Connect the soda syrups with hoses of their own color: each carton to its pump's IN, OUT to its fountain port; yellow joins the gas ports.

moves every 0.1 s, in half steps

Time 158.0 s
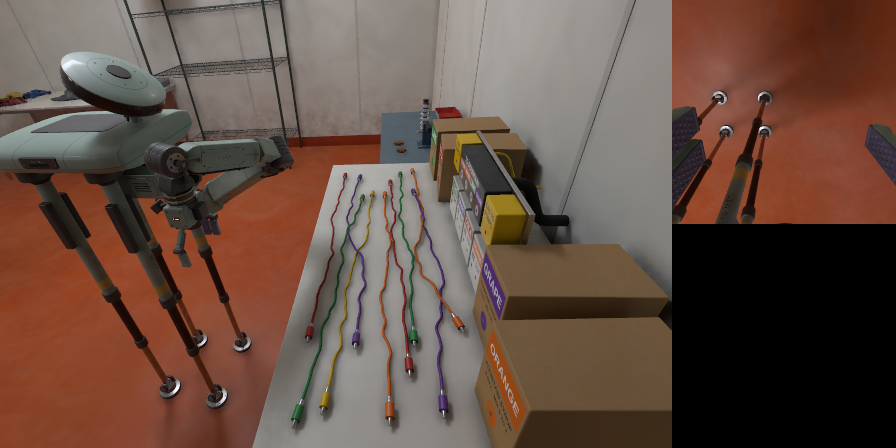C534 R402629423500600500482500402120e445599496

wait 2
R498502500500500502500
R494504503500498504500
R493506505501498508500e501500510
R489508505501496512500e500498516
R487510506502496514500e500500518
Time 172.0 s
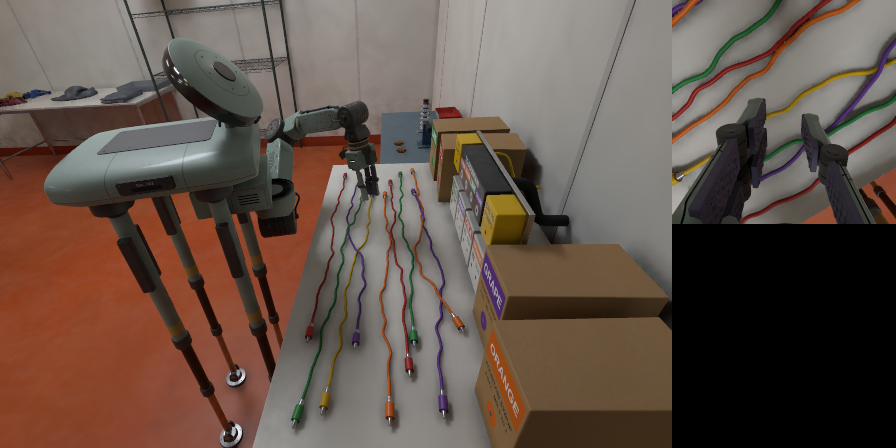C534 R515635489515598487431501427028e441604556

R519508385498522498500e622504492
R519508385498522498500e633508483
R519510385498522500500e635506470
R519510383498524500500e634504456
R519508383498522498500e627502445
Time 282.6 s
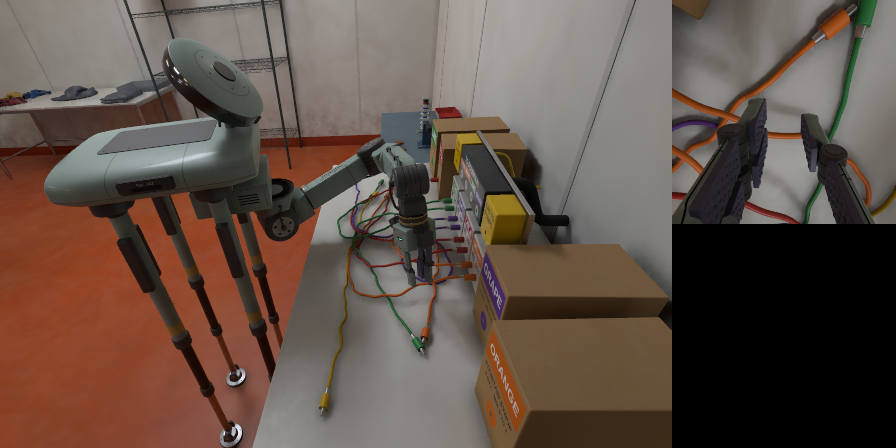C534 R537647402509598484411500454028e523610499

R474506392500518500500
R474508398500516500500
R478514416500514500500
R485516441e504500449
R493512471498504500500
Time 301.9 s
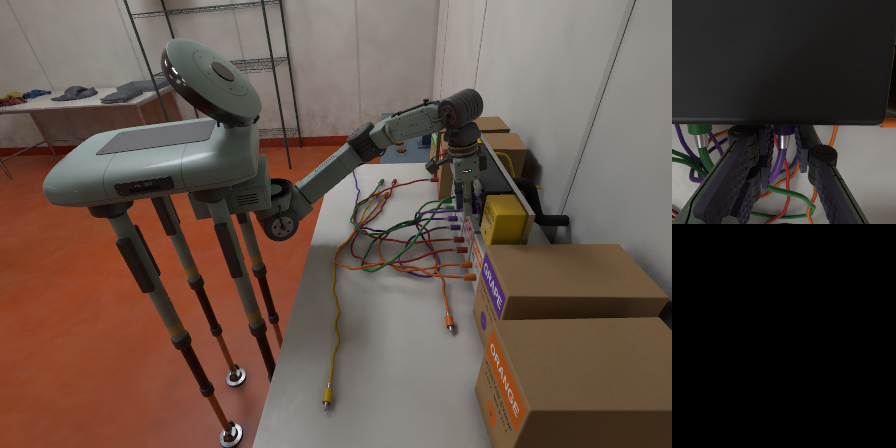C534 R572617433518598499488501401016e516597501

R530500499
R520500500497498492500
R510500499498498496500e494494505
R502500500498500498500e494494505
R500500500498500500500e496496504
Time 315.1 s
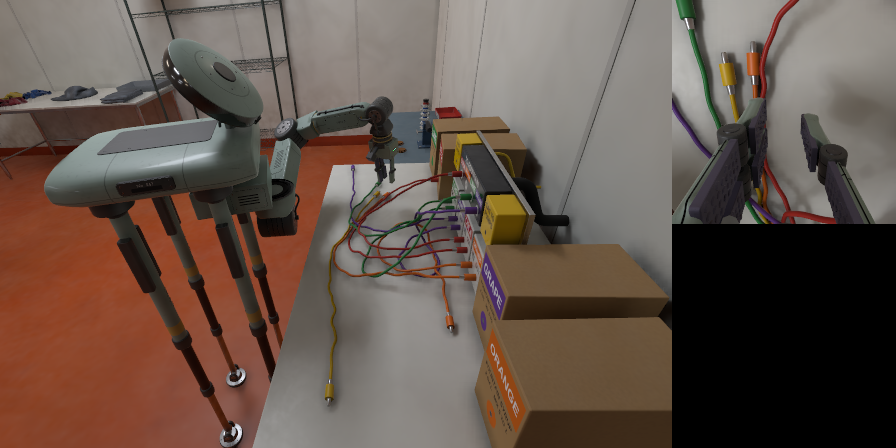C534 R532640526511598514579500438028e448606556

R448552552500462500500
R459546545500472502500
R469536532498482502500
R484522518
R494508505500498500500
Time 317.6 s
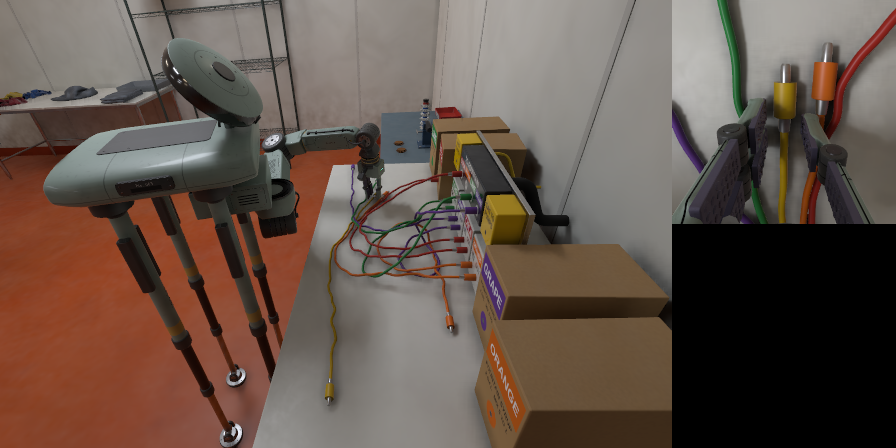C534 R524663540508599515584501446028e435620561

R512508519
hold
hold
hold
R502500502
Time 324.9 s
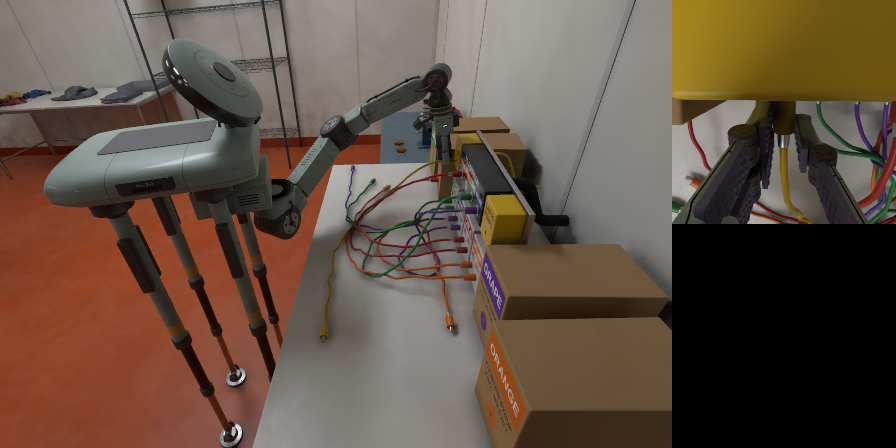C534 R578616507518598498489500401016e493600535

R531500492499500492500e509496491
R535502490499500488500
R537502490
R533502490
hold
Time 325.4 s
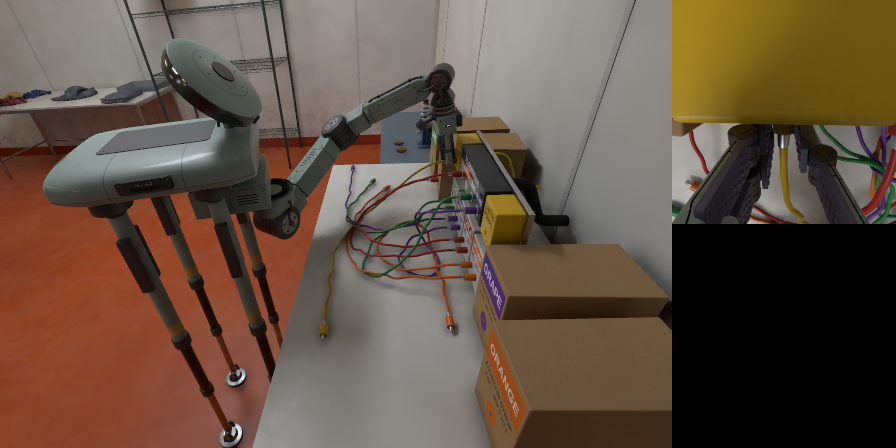C534 R580617506518598498490500401016e495600534

hold
R520500496499502492500
R508500499500502496500
R502500500500502498500
R500500500500502500500
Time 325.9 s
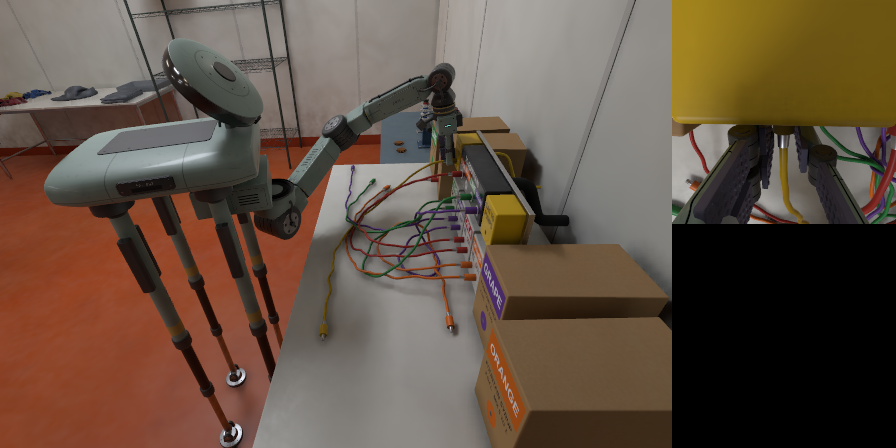C534 R580616506518598498490500401016e495600534

R500500500
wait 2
R500500500500502500512
R500500500
hold
R498498498
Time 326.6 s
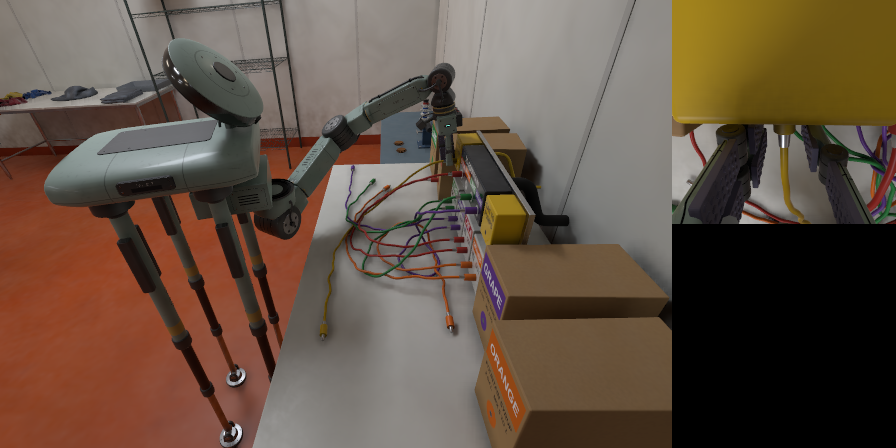C534 R580616507518598498489500401028e495600534

R485482496500504500500
R470464487500508500500
R461460456500520500500e485478496
R463472420500530500500e495482491
R470486395500538498500e510492485
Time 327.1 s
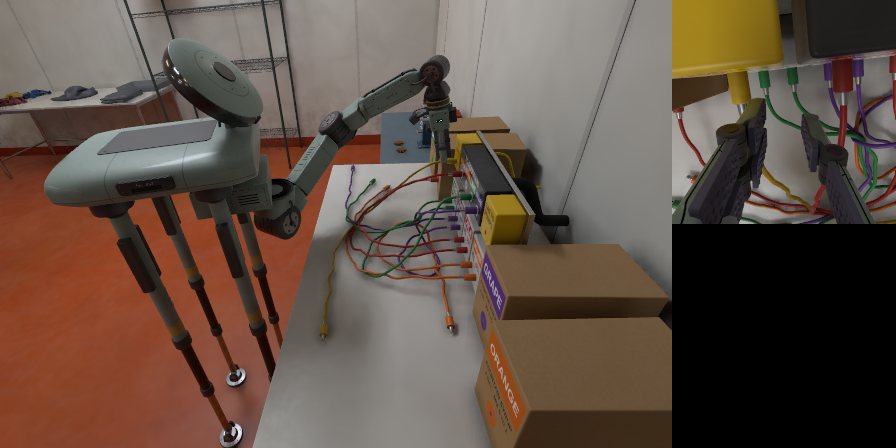C534 R573609495518598496473501404028e492596533

R477496388500540498500e524500479
R481500387498540500500e529502474
R481502383498540500500e535502470
R480502381498540498500e536502466
R481502385498540498500e538502459
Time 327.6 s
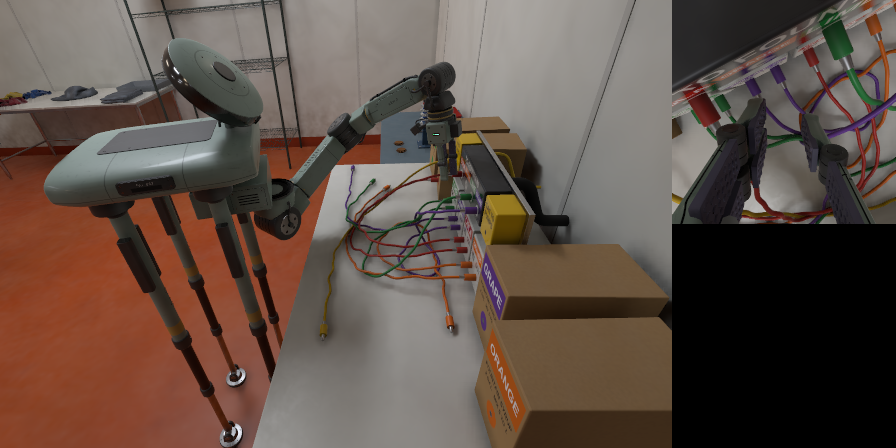C534 R567609466517598489441501419028e500596526

R481500385498540500500e539500453
R481500389498538500500e538500449
R483502385498540498500e540502445
R483510385498540498500e540506443
R483522389496540498500e540512445
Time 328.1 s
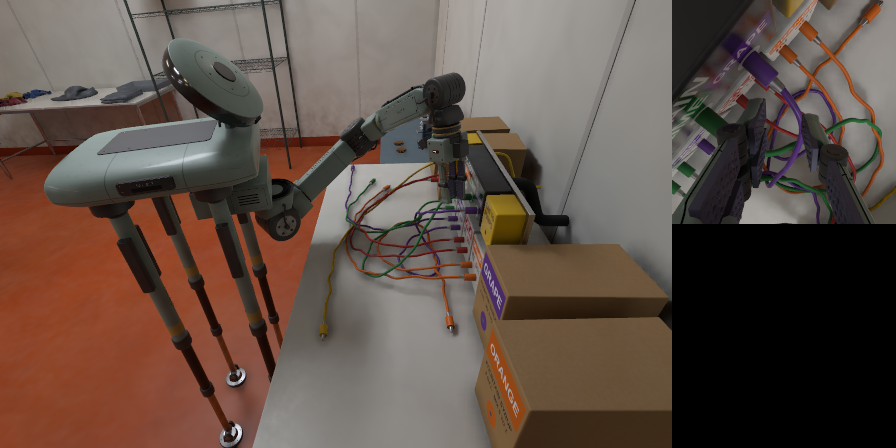C534 R563611436512598483417501445028e510596513

R482538397496538500500e539522451
R483556403498538500500e539532457
R486570411498538498500e538538463
R486578417498540498500e537544468
R485580419496540500500e536548464
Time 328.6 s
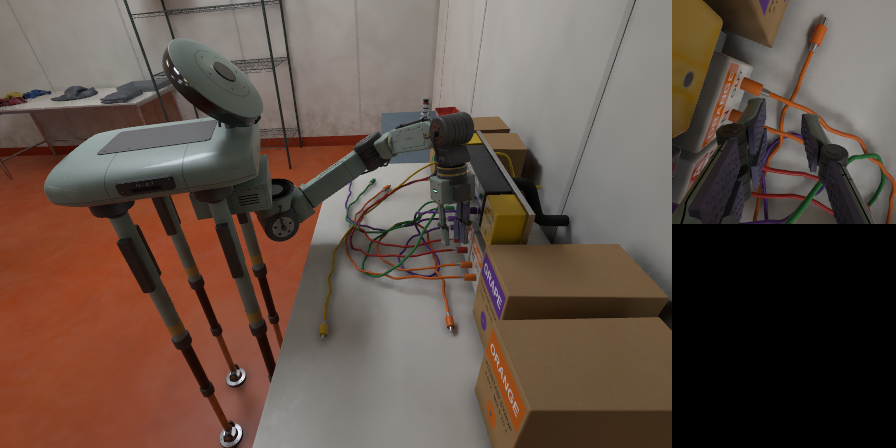C534 R559627412505597478403500477028e520604501

R479580420496538500500e534548462
R473578425498538500500e530548462
R473576427498538500500e527544459
R484572427498534500500e525544453
R499556440498524500500e519534456
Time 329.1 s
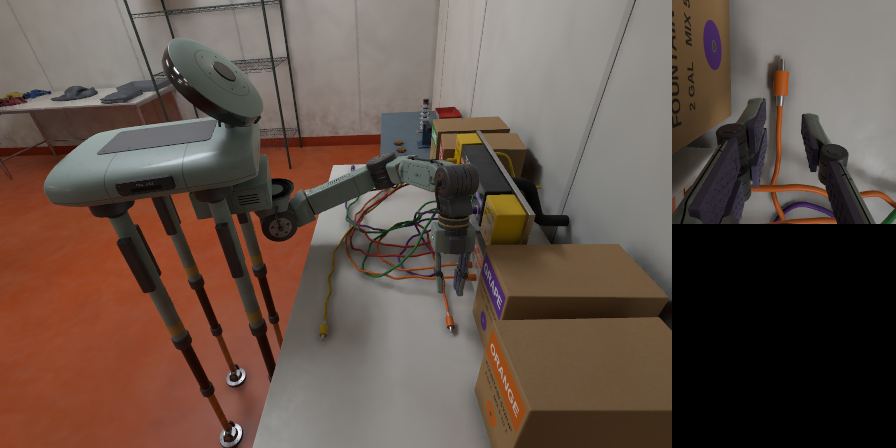C534 R553647393497597476400500509028e528616490

R511538456498514500500e512522464
R509518477
hold
hold
hold
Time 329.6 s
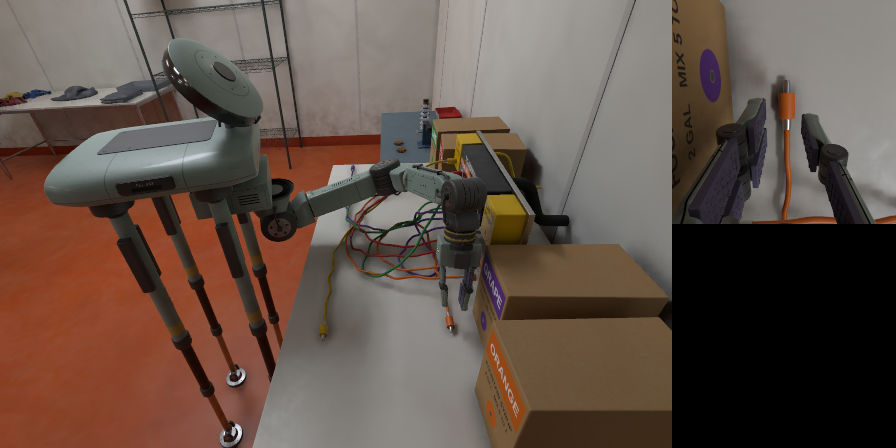C534 R555650389496597476401499513028e529619485

hold
R498518500502500500500
R494538501506500499500
R494554501506498499500
R496558500506498499500
R498548502e503516506
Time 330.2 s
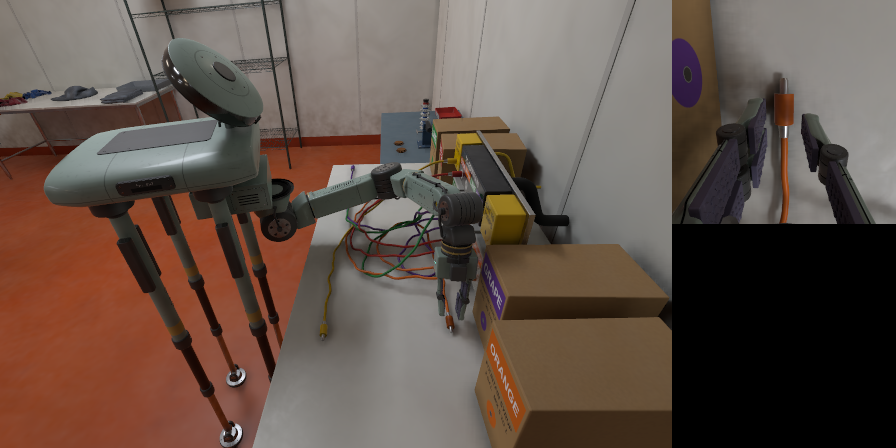C534 R554660389497598479401500512028e530623485

R498534500e501508506
R500516500
hold
R500502500
R500502500500500500472
hold
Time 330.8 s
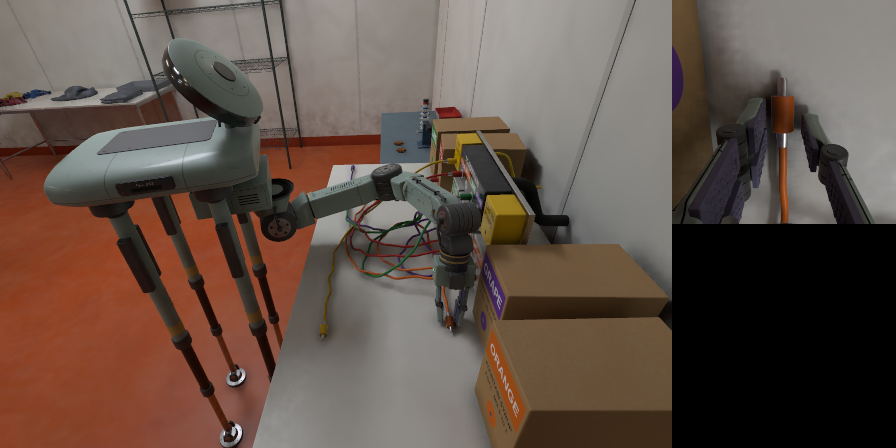C534 R554664389497598480401500512028e530624486

hold
hold
hold
hold
hold
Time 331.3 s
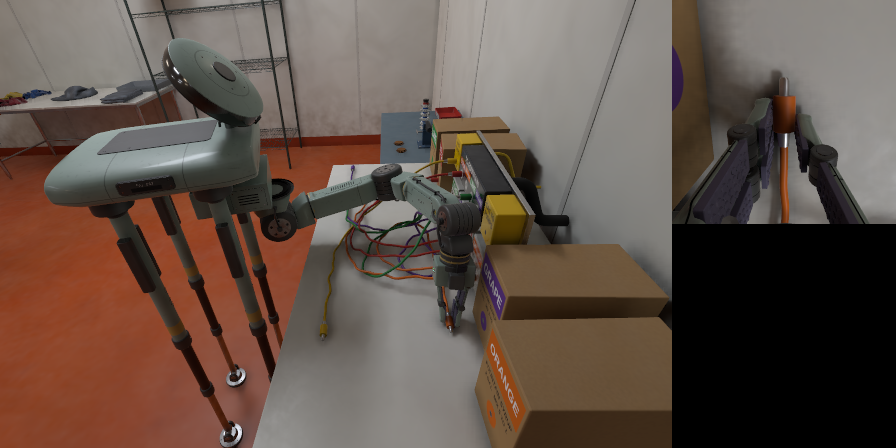C534 R554664389497598480401500512017e530624486

hold
hold
hold
R498490500500498500500
R492468501500490500500
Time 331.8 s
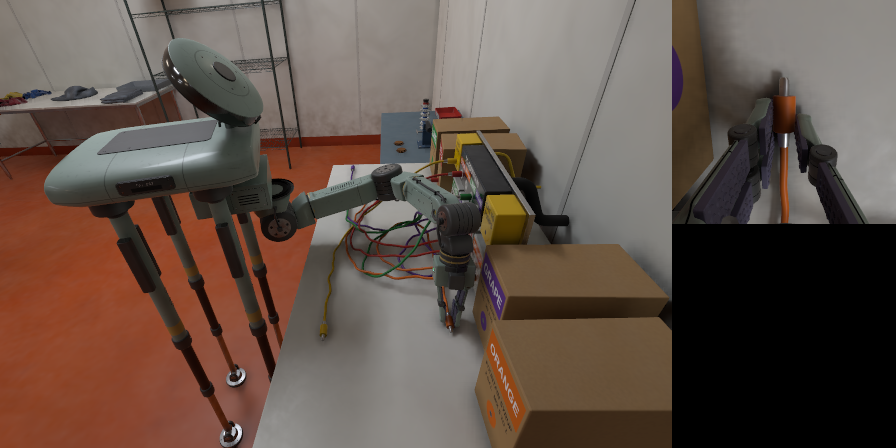C534 R554664389497598480401500512016e530624486

R492450497500480500500
R493444493500470500500
R495446489498464500500
R494448485498460500500e488456487
R494448481498458500500e488454481
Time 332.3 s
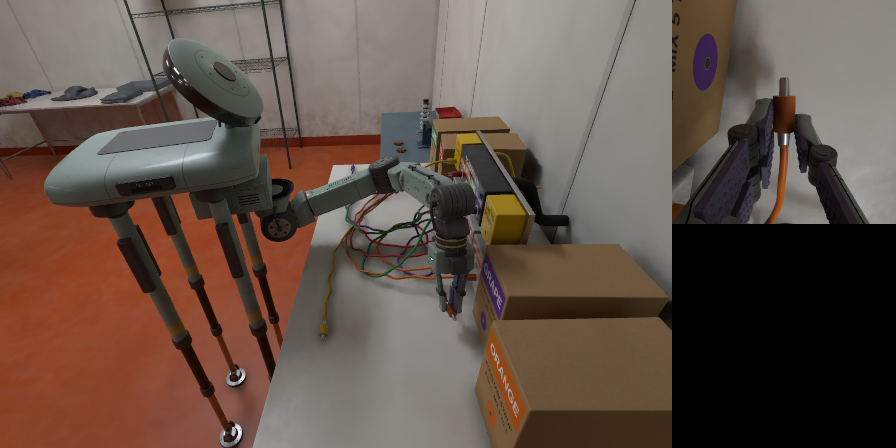C534 R552651387503598479401500485016e528615484

R493448475500460498500e487454473
R495450470500460498500e486458469
R492450467500460500500e487464461
R492454463498458500500e495482452
R489458457498458498500e496486446
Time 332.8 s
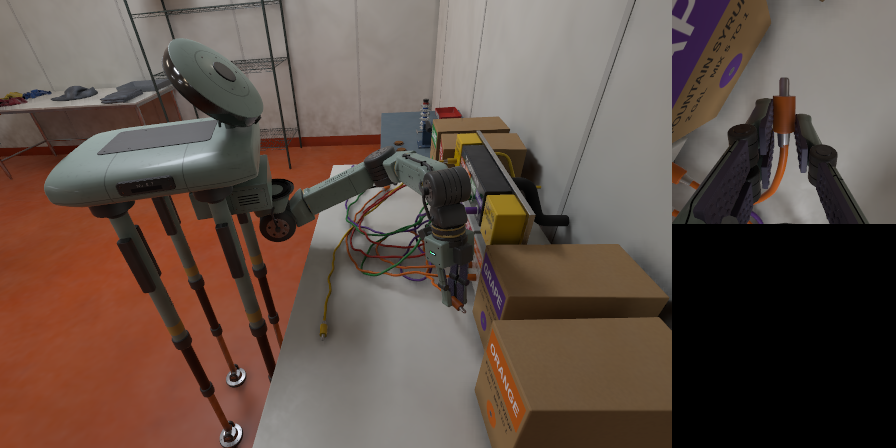C534 R550638379511598481413500451016e526606475

R484466449500460498500e489480441
R481476444500460498500e487480437
R481488440498460500500e492498430
R480498434498458500500e490502427
R476510432498458498500e486502427
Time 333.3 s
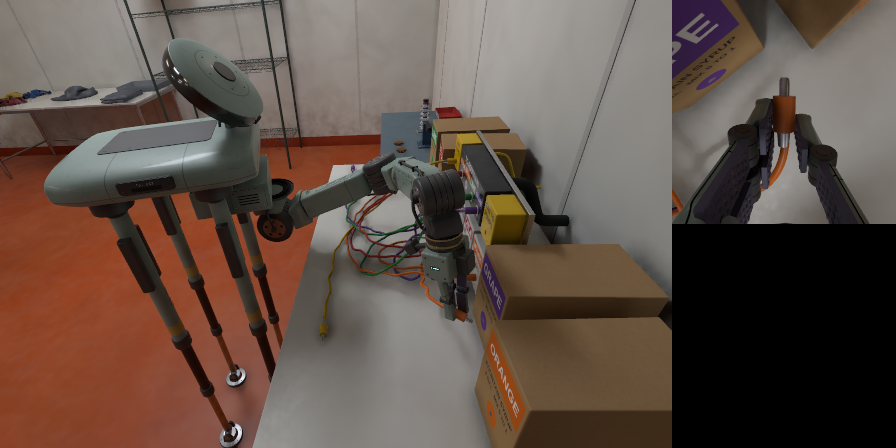C534 R546633365517597485436500423016e523604458

R472518431500458498500e480498430
R472526431500458498500
R474532431498458498500
R475538426498458498500
R479542422498460498500
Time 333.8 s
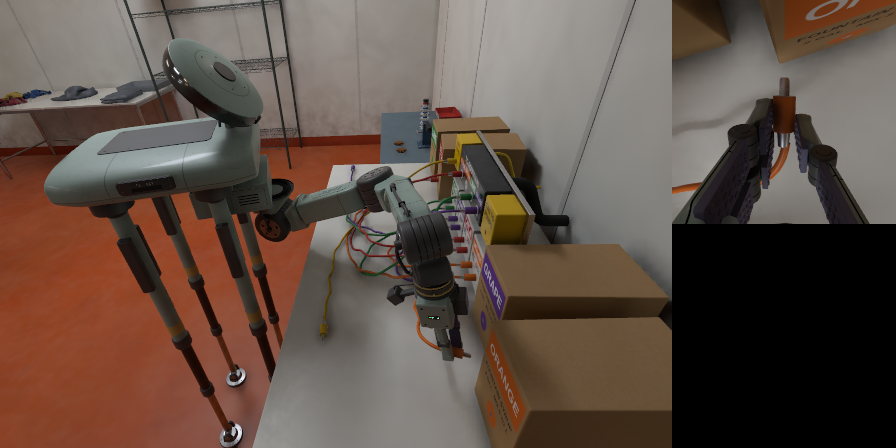C534 R539640347523597493468500405016e517605438

R484548415500460498500
R490554411500462498500e444530396
R501550423498470498500
R522538449498482498500
R529522474
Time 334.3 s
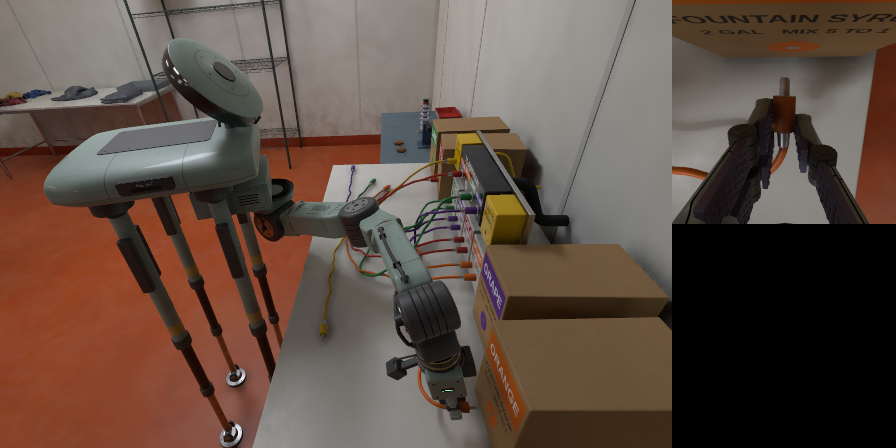C534 R538652328524597499495501400016e505613415

R519510490
hold
hold
R506498499
R512500499
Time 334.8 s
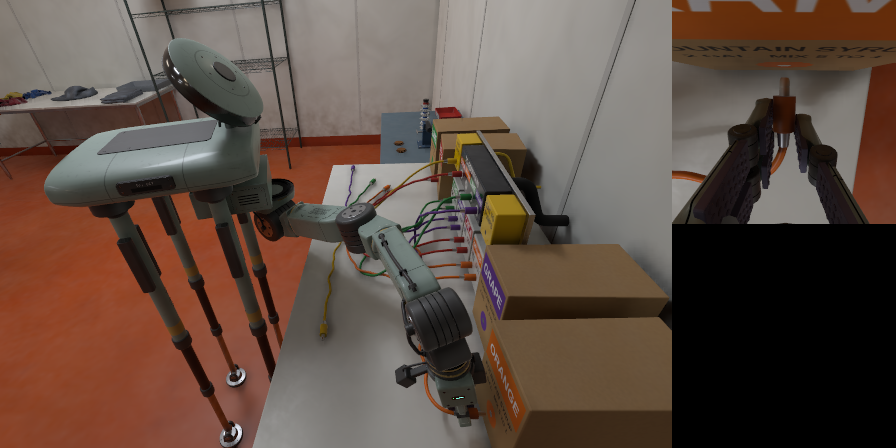C534 R541653327525597499496500400016e504614413

R520500500500498500500
R526500499500498498500
R526500501500498496500
R526500501499498494500
R532500502499500492500
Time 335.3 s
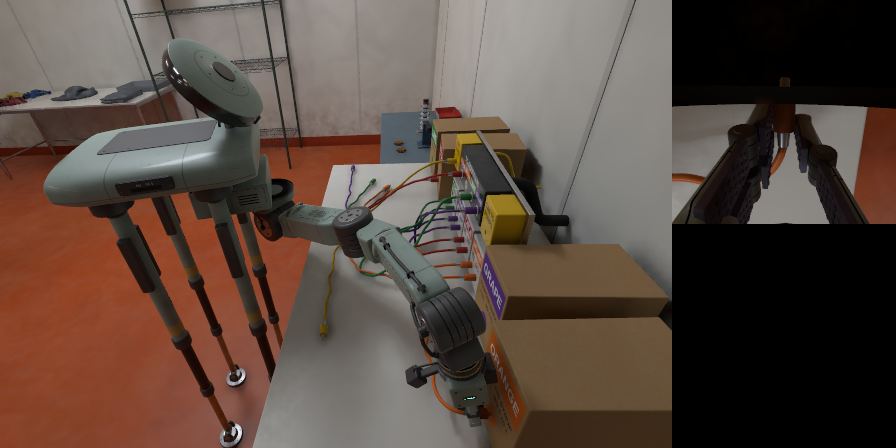C534 R545653327525597500496501400016e502615411

R535500504499498490500
R537500504
R537500504497498490500
R533500504
R529500505
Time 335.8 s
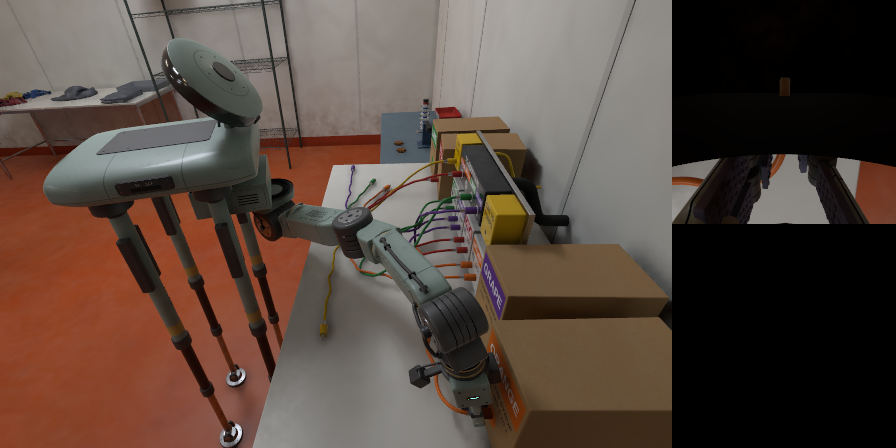C534 R547653327526596499495500400016e502615411

R518500502498498496500
R510498499498498500500
R506498499500498502500
R506498499
R506498499
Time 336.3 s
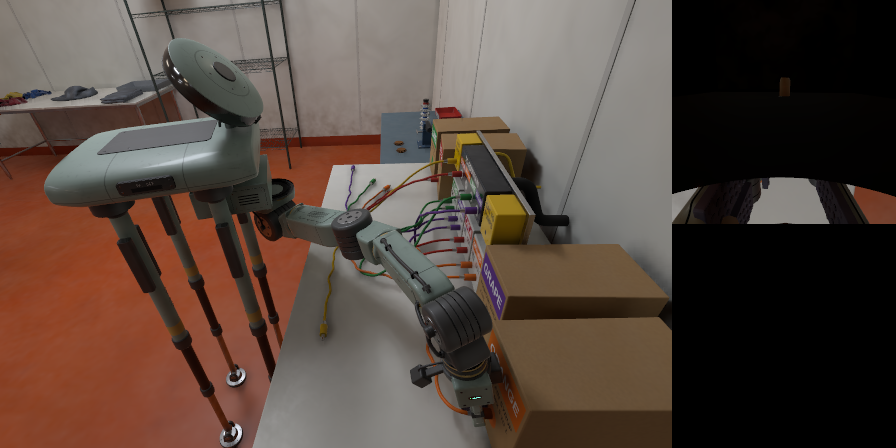C534 R547653327525597499496500400016e501615410

hold
hold
R504500500498500498512
hold
R502500500
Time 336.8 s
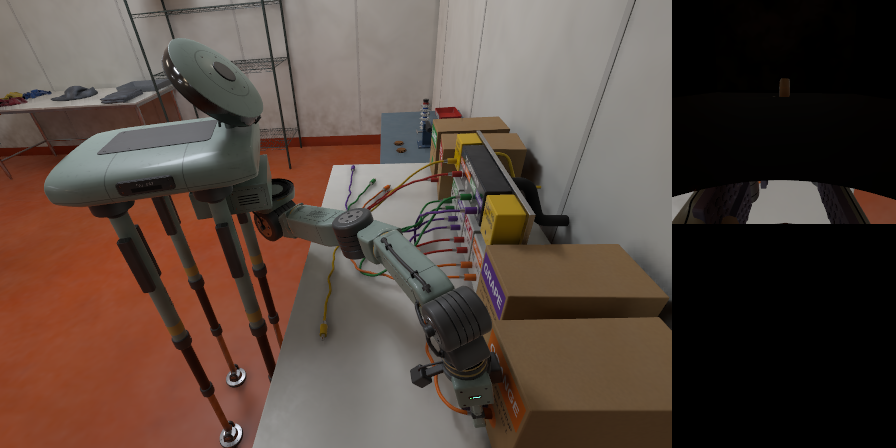C534 R547653327525597499496500400021e502615410

R498496502
R485482506502504500500
R469470512502512502500
R454468521500522502500e534466548
R448472534500530502500
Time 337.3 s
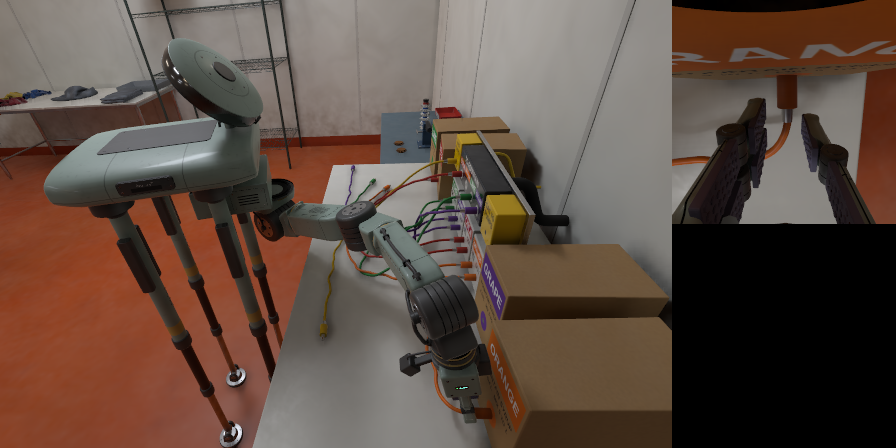C534 R541648329525597497488500401028e505612416

R445482545500536504500
R443492549500540504500
R444500553502540504500
R444500555502538504500e534490571
R446500553502538504500e530494565
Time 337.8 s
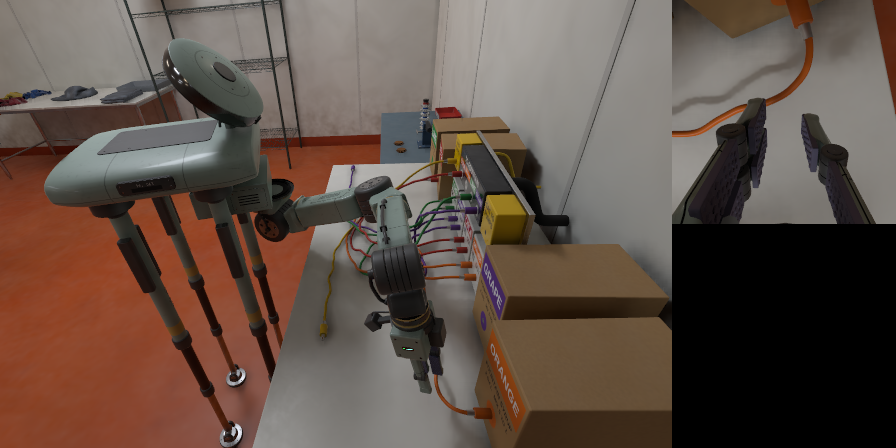C534 R527646341521597490456500410028e517607435

R446502553500538504500e527496561
R446504553502538504500
R446504555502540502500
R446502553502540502500
R446502553502540504500
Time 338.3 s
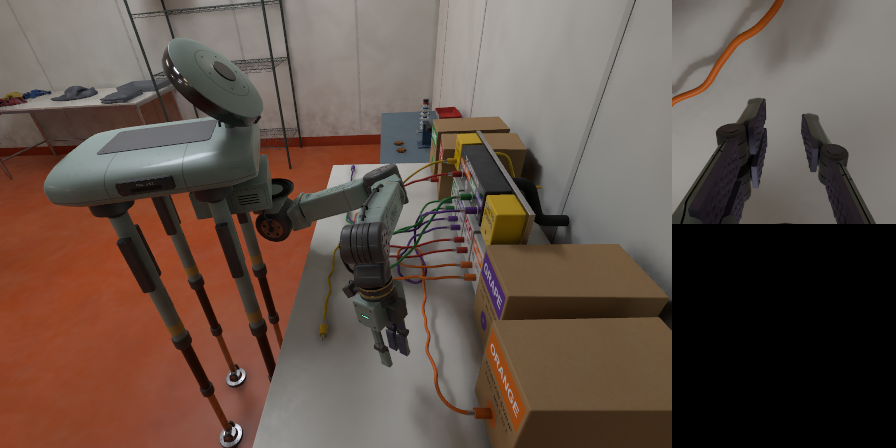C534 R513646355516597484429501430028e523607450

R446502553502538504500e513508545
R446502553502538504500e511506541
R446502553502538502500
R446502553502540502500
R448502552502540502500
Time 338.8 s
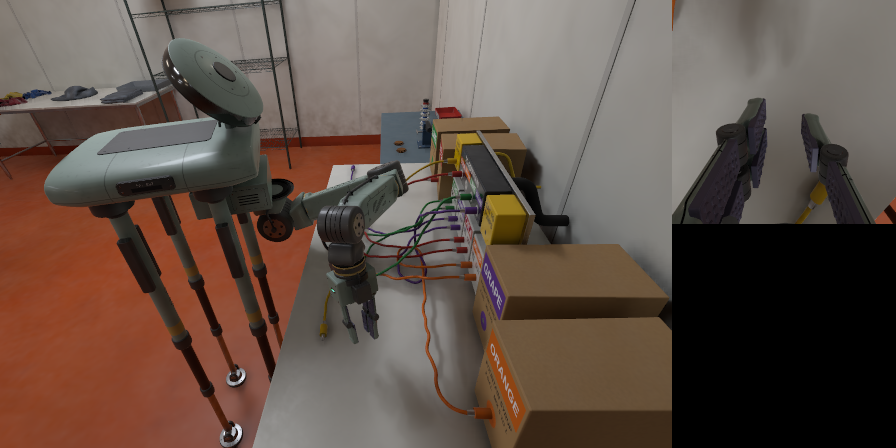C534 R499647368509598481409501458028e526610461

R446502553504540504500
R447502550504538502500
R447504550502538502500e506514521
R449506548502536502500
R451508546502534502500
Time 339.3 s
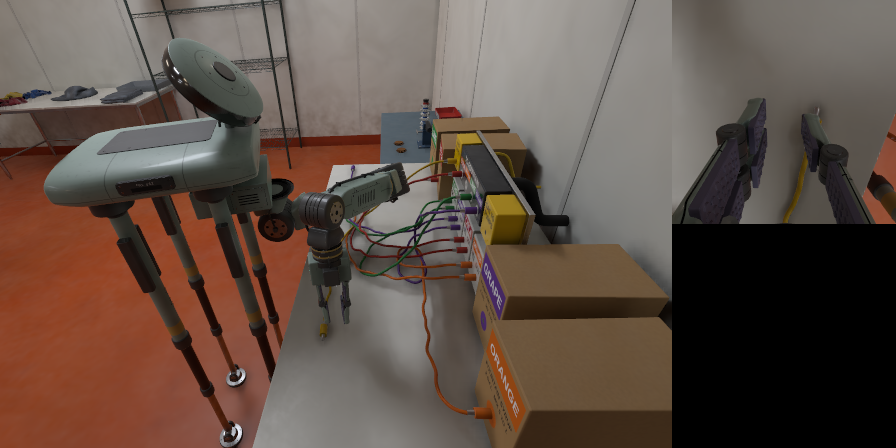C534 R486648382502598481400500491028e529614468

R458514539502528502500
R467516532502518502500
R482512518502508502500
hold
hold
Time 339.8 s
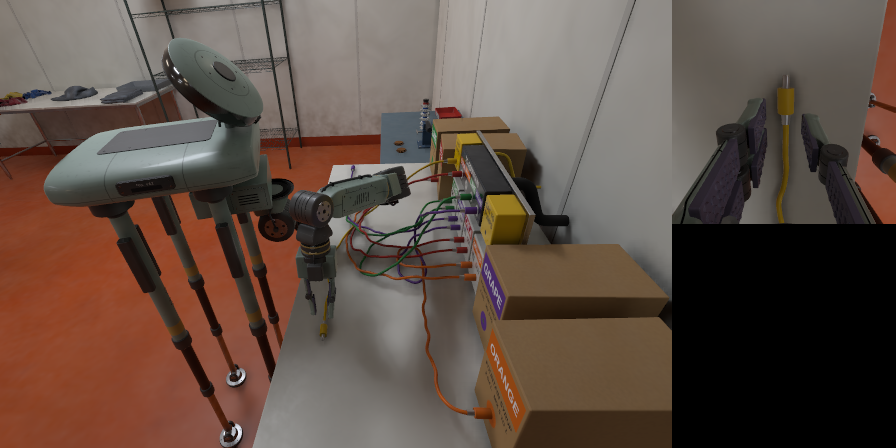C534 R479650388499598482400500505028e530618469

R500500498500500500500
R498504498
R498518500
R496536500
R498552500
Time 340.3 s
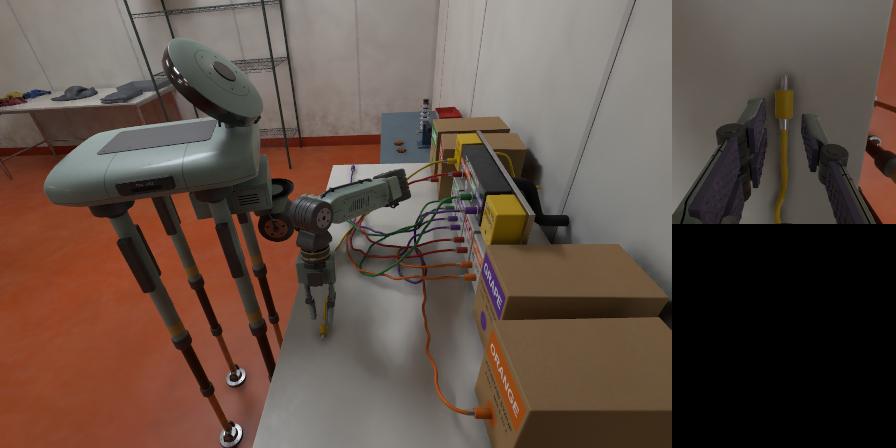C534 R478655388499598482400500505028e530619469

R498556500e505522506
R498548500
R498532500
R500516500
hold
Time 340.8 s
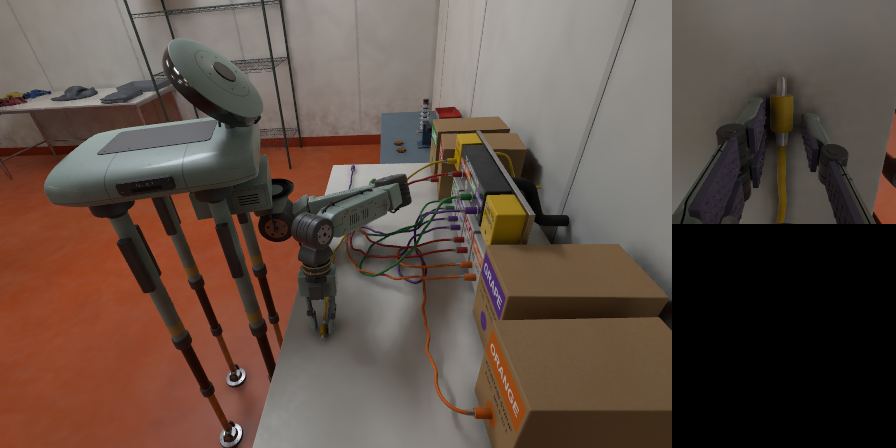C534 R478664388499598482400500505028e531624470

R502502500500500500472
hold
hold
hold
hold
